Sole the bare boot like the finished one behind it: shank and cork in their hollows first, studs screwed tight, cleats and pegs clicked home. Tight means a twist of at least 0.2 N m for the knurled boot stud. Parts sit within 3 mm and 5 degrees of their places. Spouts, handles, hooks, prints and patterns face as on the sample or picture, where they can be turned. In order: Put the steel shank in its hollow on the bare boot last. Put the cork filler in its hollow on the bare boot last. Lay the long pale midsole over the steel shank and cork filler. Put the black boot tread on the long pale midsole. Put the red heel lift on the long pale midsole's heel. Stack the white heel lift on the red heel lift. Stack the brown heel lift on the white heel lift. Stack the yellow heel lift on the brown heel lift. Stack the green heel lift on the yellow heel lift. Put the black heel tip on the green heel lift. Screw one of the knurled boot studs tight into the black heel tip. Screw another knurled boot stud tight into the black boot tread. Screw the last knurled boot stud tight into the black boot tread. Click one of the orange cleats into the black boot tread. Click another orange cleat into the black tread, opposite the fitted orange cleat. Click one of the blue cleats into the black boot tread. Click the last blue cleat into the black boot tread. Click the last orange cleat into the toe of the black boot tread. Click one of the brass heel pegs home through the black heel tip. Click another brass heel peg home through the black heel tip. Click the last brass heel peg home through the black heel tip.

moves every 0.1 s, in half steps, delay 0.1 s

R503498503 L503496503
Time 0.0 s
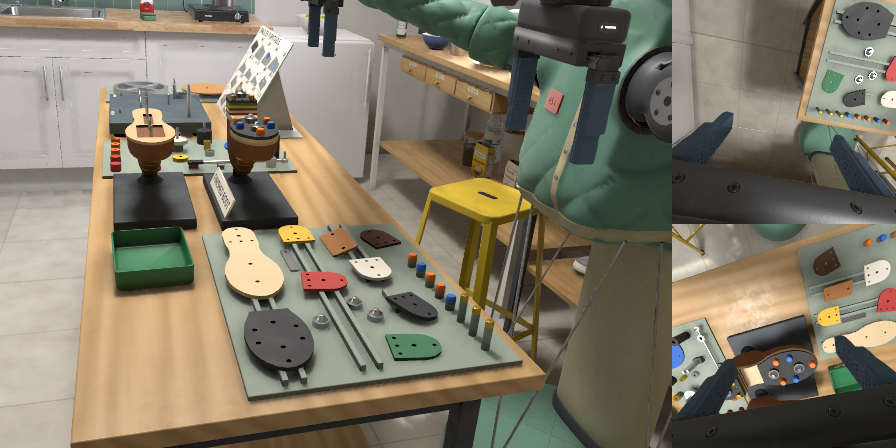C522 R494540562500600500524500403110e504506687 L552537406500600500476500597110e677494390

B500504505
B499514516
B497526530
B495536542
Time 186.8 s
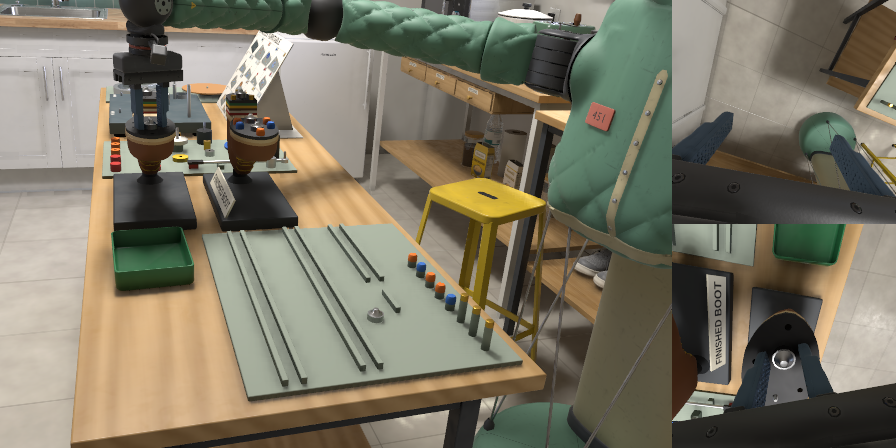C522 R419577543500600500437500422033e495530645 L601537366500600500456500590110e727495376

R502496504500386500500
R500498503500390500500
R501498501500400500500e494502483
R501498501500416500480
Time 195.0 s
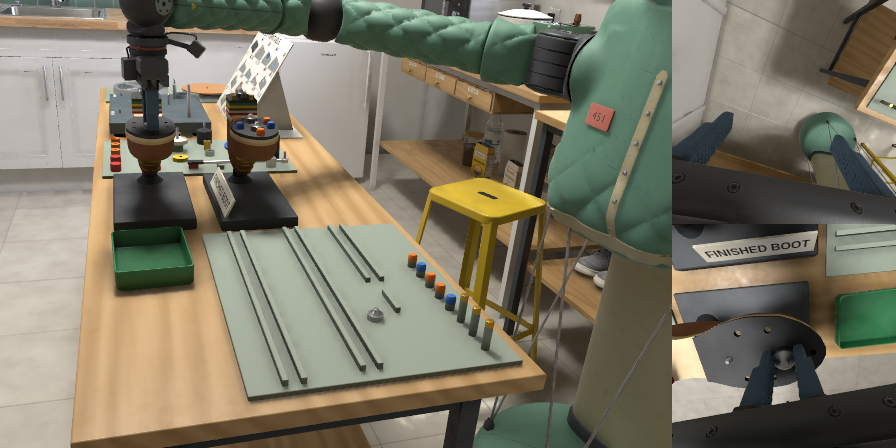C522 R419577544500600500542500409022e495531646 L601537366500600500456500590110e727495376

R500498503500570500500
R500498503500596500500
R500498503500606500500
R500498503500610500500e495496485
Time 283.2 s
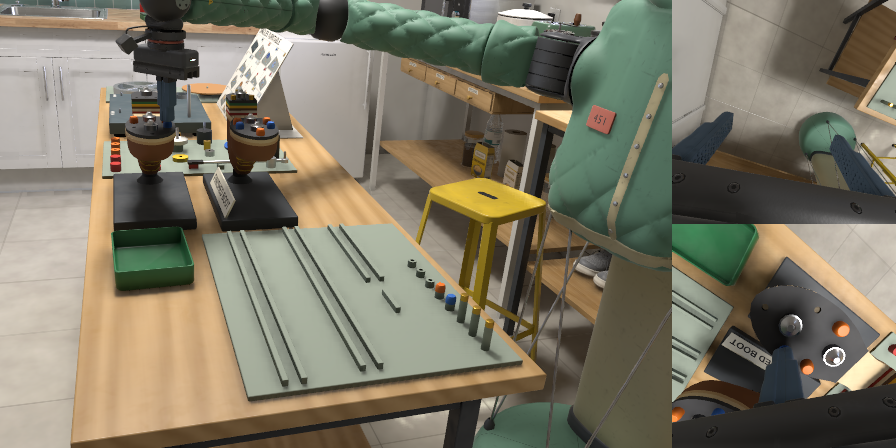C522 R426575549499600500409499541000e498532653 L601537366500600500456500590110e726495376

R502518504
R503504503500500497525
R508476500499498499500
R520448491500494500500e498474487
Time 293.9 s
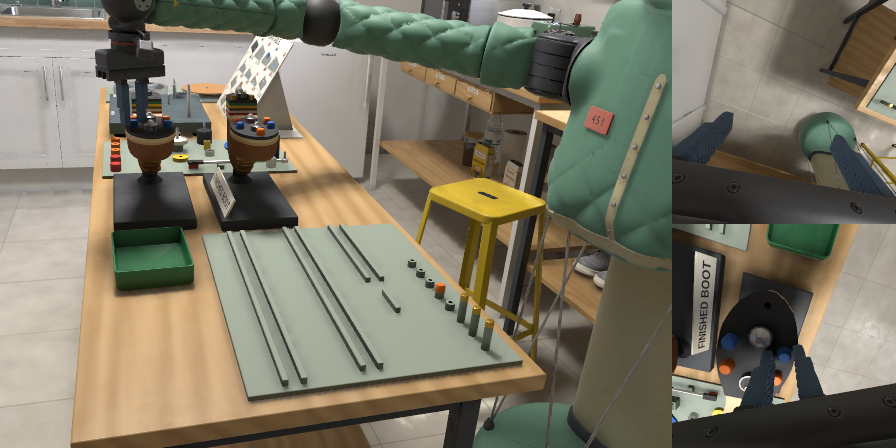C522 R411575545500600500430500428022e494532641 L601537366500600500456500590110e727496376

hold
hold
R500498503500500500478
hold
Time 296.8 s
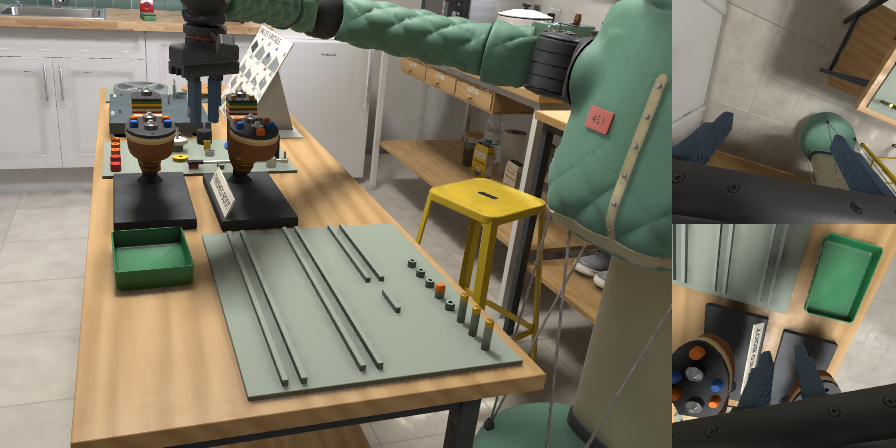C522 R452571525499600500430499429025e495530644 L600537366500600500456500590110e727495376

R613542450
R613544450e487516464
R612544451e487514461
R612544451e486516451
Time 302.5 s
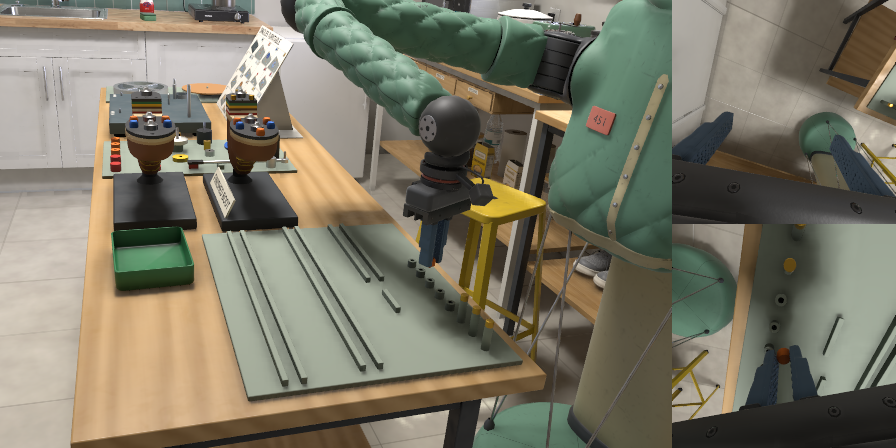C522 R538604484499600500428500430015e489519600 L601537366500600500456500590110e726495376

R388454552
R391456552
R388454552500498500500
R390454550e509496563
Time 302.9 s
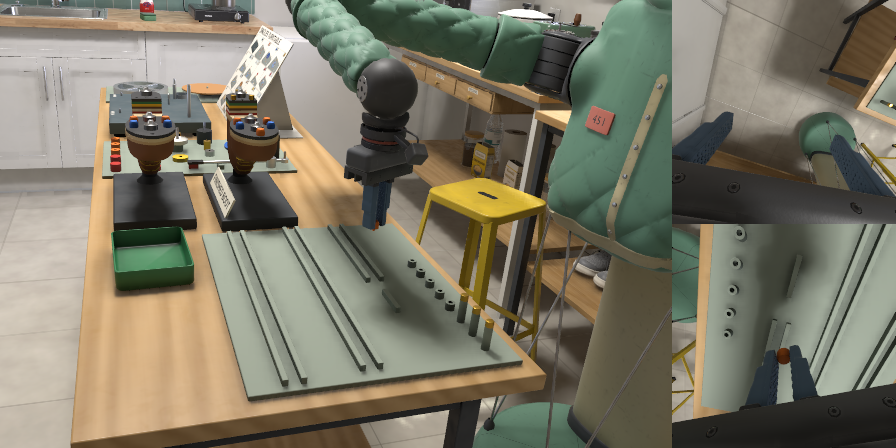C522 R514595494500600500429500430015e491518619 L601537366500600500456500590110e726495376

R387454550e510494556
R388454552e510496551
R393456550e510496542
R388454552501498501500e510494536
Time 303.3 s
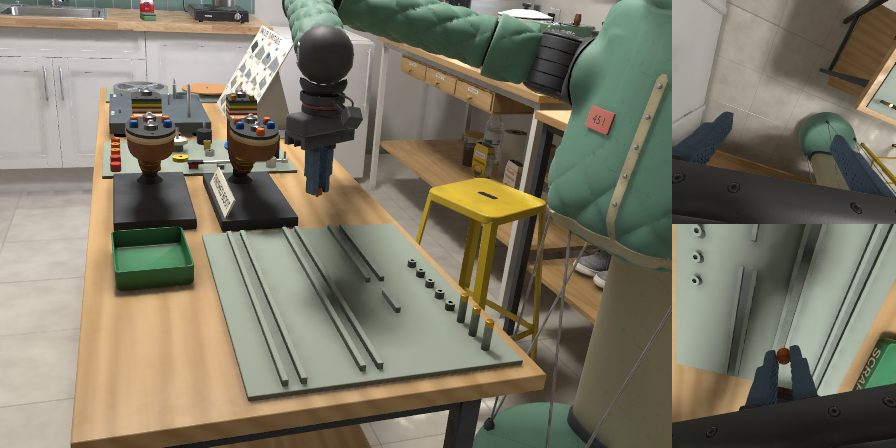C522 R494587503500600500430500429015e493516629 L601537366500600500456500590110e727495376

R390454550
R388454552
R391456552
R391456552499498501500e503498511
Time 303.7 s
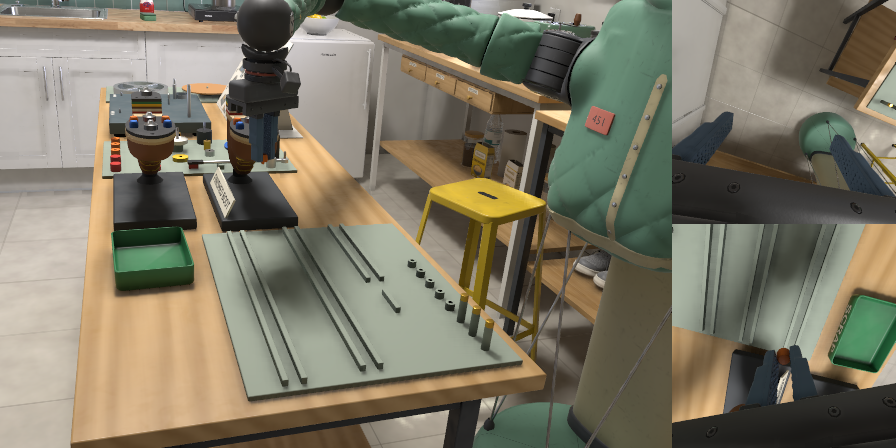C522 R470578514500600500430501428015e496515638 L601537366500600500456500590110e726495376

R390456550e501494501
R393456550
R391460552
R398480547
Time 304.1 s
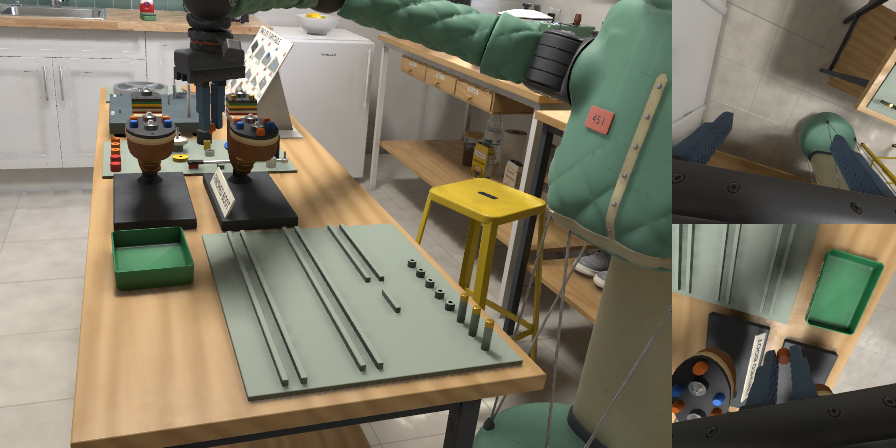C522 R444568526501600499431500428015e497514642 L601537366500600500456500590110e727495376

R407504544501498501500
R423522535
R444528527e492516482
R462524520e494510483
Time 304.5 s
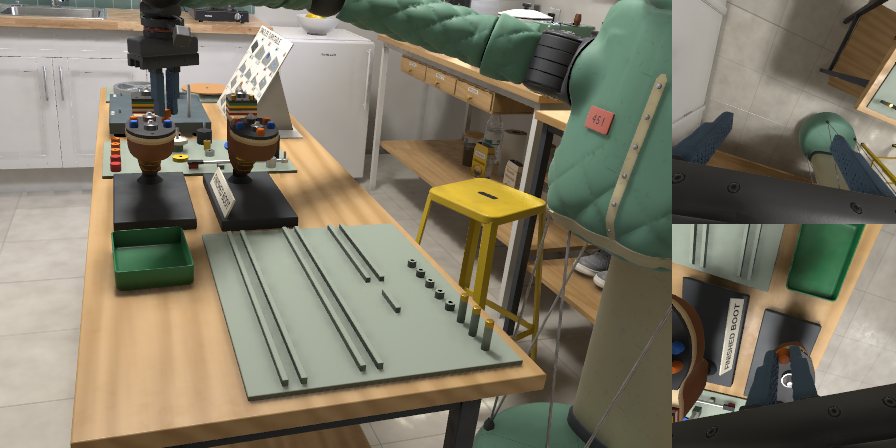C522 R427568533501600500432501427015e496517640 L600537366500600500456500590110e727495376

R478512515
R492504506
hold
hold
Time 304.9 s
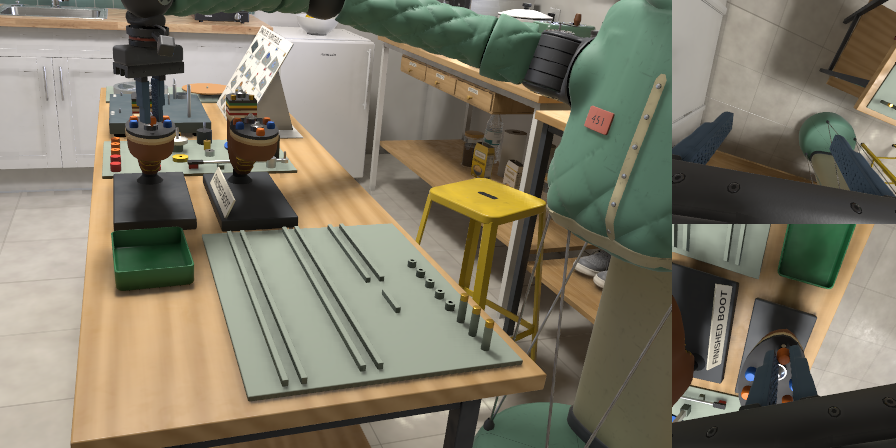C522 R422572536500600500432500427015e495518640 L601537366500600500456500590110e727496376

hold
R502500504
hold
R502506504
R502512504
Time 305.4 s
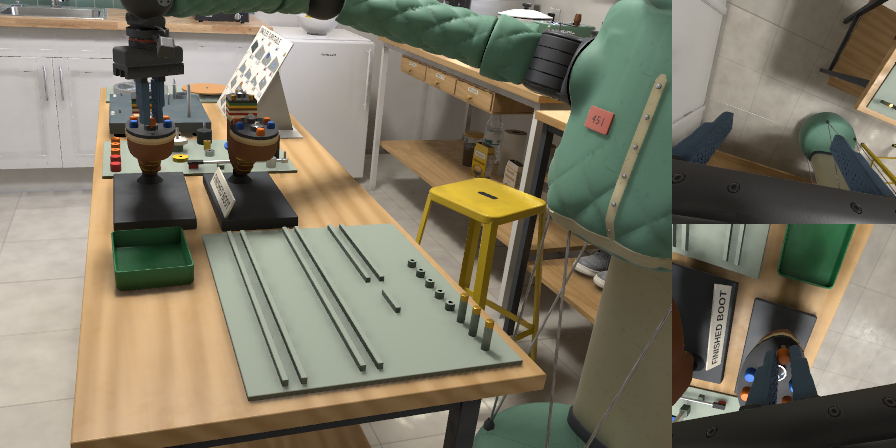C522 R422573536500600500432500427015e495518640 L601537366500600500456500590110e727495376

R502516504
R501514501
R501512501
R501510501
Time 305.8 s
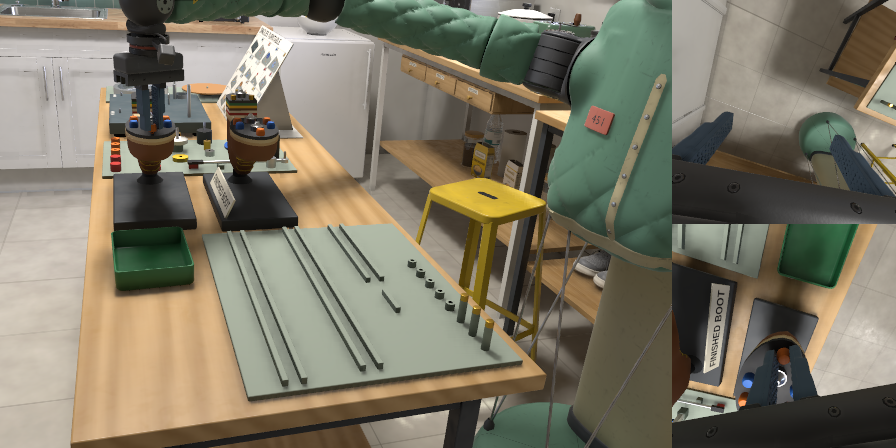C522 R422576536500600500432500427015e495520640 L601537366500600500456500590110e727495376

R500506503
hold
hold
R500506503500500500510
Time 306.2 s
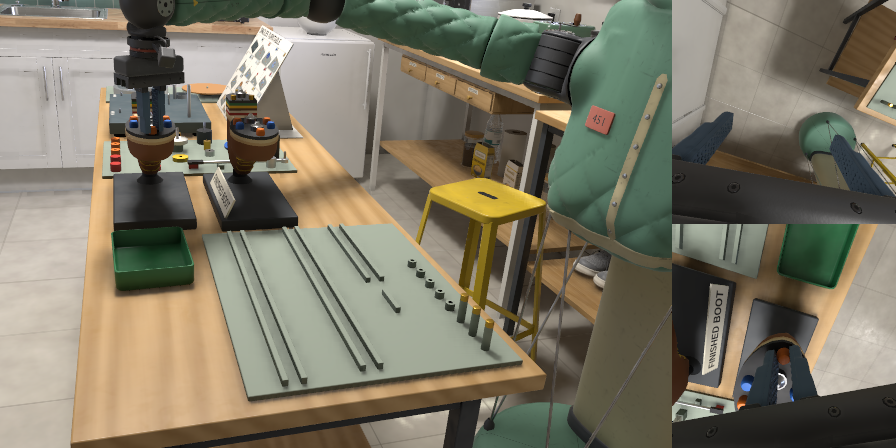C522 R422577536500600500432500427015e495520640 L601537366500600500456500590110e726495376

R500506503500500500507
hold
hold
R503496503
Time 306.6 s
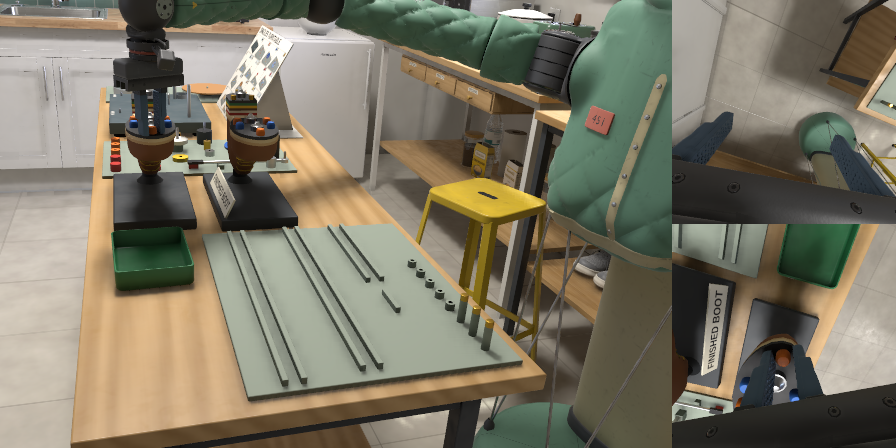C522 R422578536500600500432500427021e495520640 L600537366500600500456500590110e726495376

R503488503
R503480503
R501476501
R501480501
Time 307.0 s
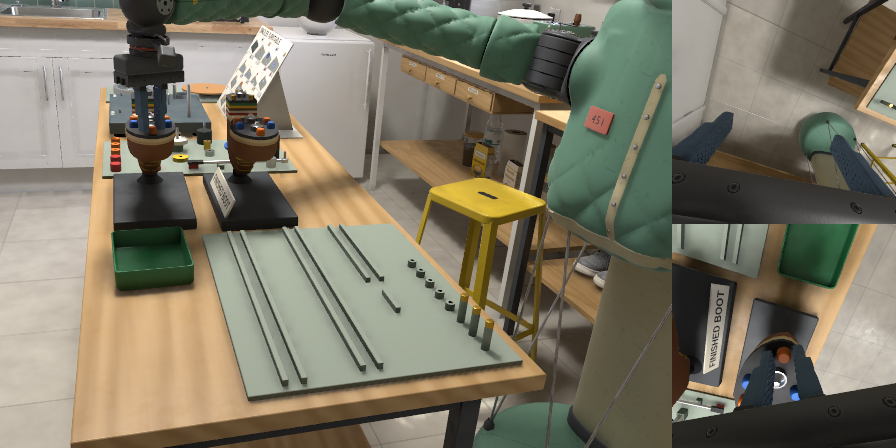C522 R422575536500600500432500427022e495519640 L601537366500600500456500590110e727495376

R501486501
R502494504
hold
R502498504500500500478
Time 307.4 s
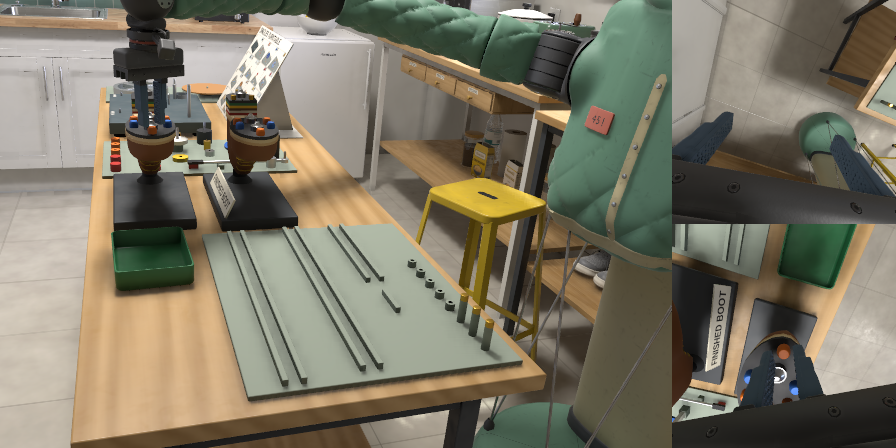C522 R422573536500600500432500427022e495519640 L601537366500600500456500590110e727495376

hold
hold
hold
hold
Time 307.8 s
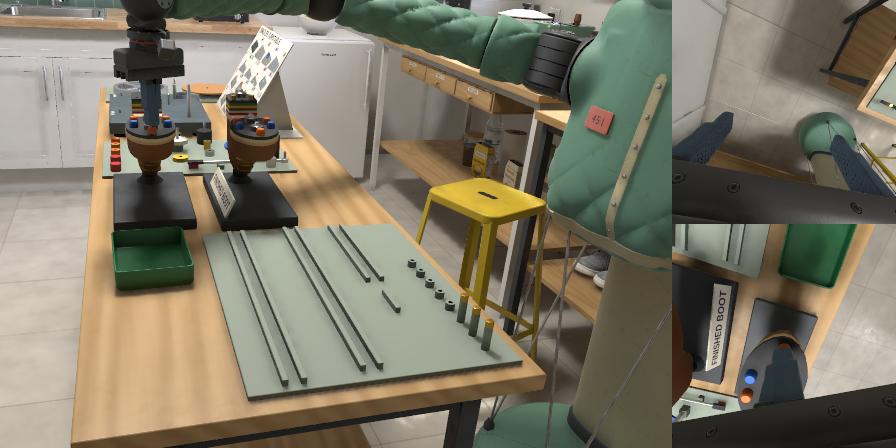C522 R422573536500600500432500427000e495518640 L601537366500600500456500590110e727495376

hold
R500502503
R500508503
R500514503
R502518504
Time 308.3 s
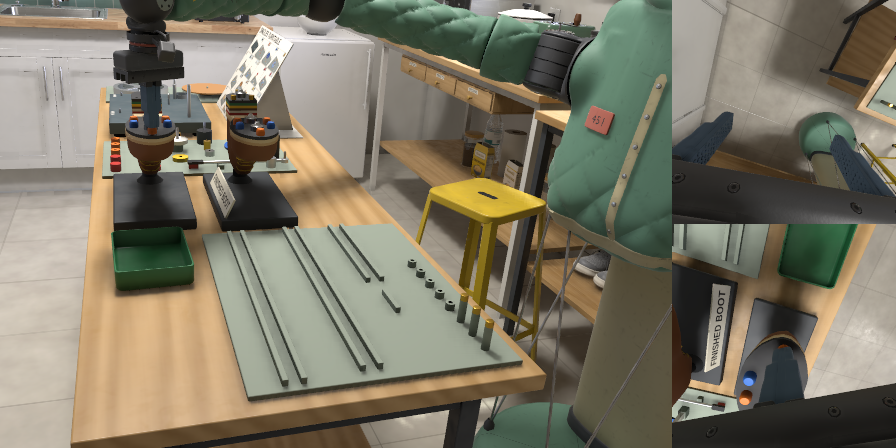C522 R422574536500600500432500427000e495519640 L601537366500600500456500590110e727495376

R502524504
R500530503
R500532503
hold
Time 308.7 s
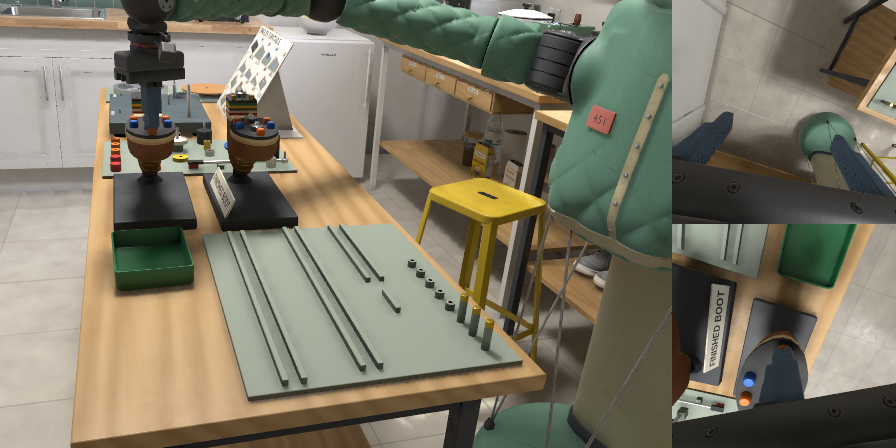C522 R422575536499600500432499427000e495520640 L601537366500600500456500590110e726495376

hold
R502518504
R503502503499500499521
R508474500e501486493
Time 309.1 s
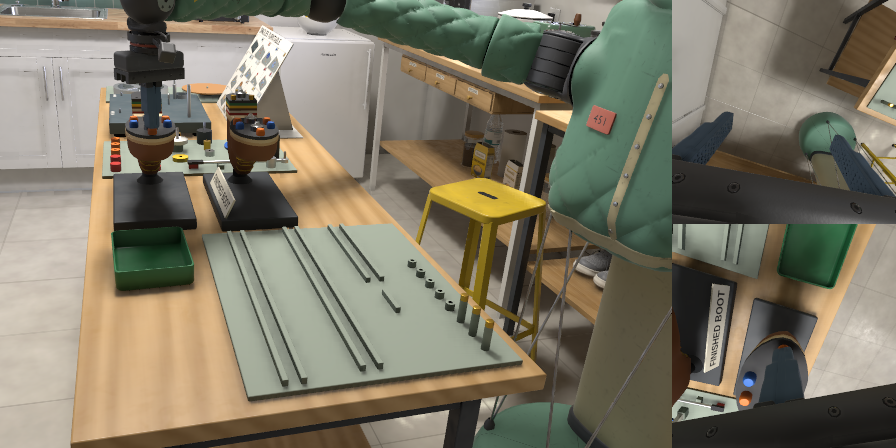C522 R422575536500600500432500427000e495520640 L600537365500600500456500590110e726495376

R522448491
R557442471
R592462455
R609492445
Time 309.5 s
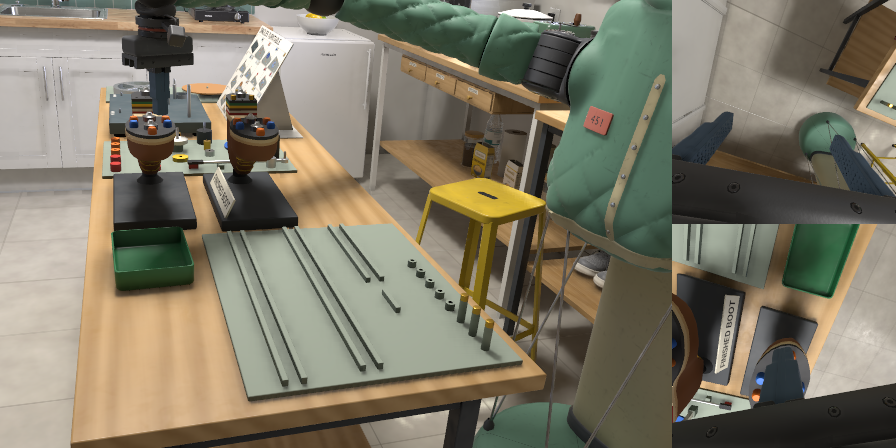C522 R429567531500600500432499427000e496516640 L600537366500600500456500590110e727496376

R608518443e495498482
R606532443e492500473
R608534443e489504465
R611534443e489506465
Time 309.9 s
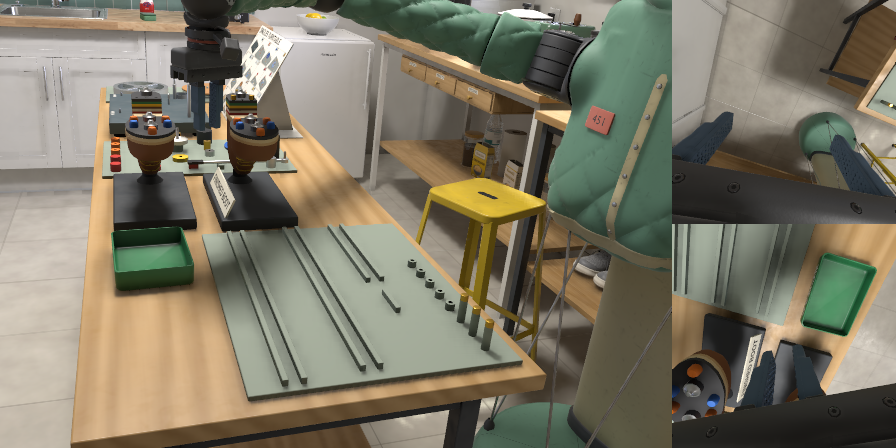C522 R455571517499600500432499427021e496514638 L600537366500600500456500590110e726495376

R608532443e487506458
R608534443e487504452
R608534443
R608534443
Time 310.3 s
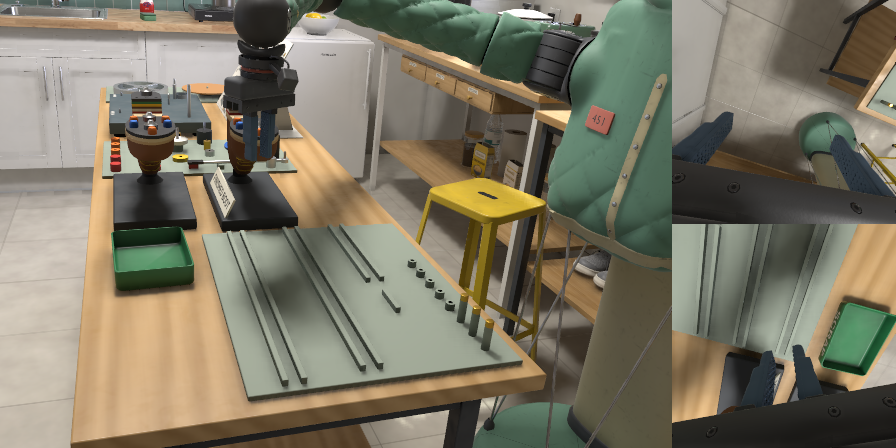C522 R475578506499600500432499427021e494514632 L601537366500600500456500590110e727495376

R608534443
R607534444
R608534443e489504421
R608534443e490504417
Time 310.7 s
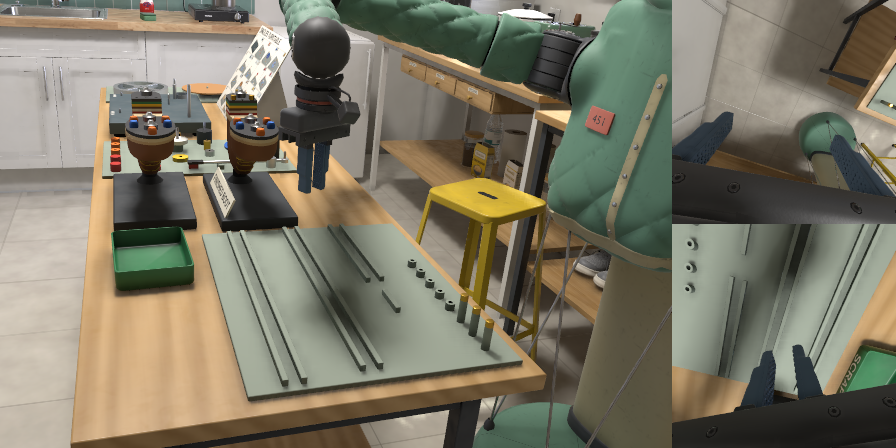C522 R500587492499600500432500427021e491515617 L601537366500600500456500590110e726495376

R611532443e493506408
R610532444e494510407
R608534443e498510397
R607534444
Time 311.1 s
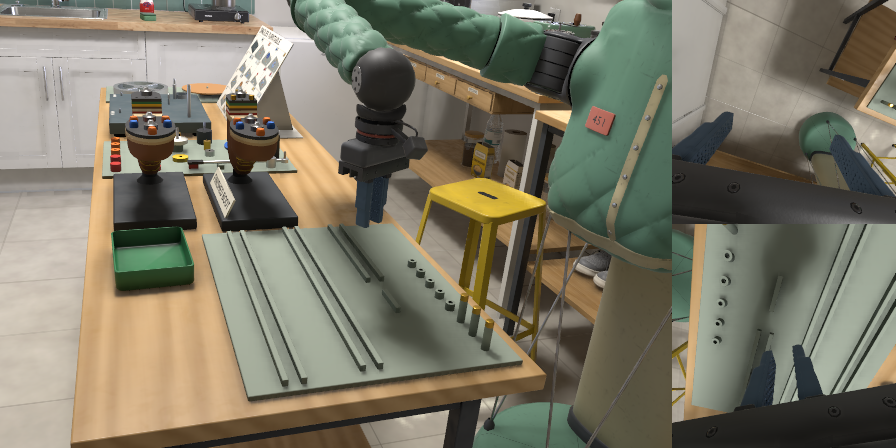C522 R520593480499600500432500427021e490515604 L601537365500600500456500590110e726495376

R607534444
R606532446
R593530450
R578528461e513516413
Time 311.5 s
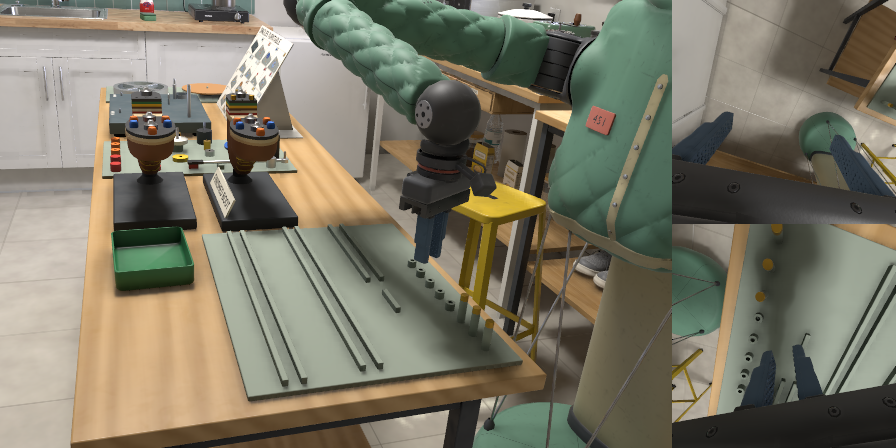C522 R542600468500600500432500427021e491517583 L601537365500600500456500590110e726495376

R558528470
R539520482
R521512492
R510504498
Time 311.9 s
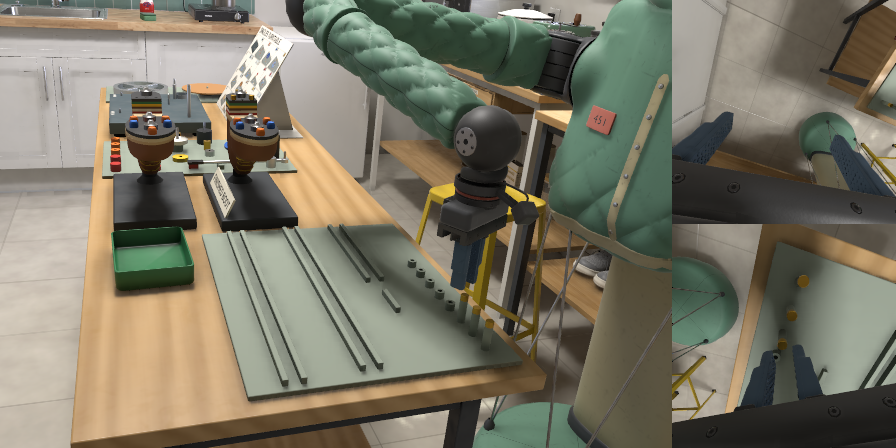C522 R552606462500600500431500427021e493519570 L601537365500600500456500590110e726494376

R504500501500500500500
hold
hold
R500506500
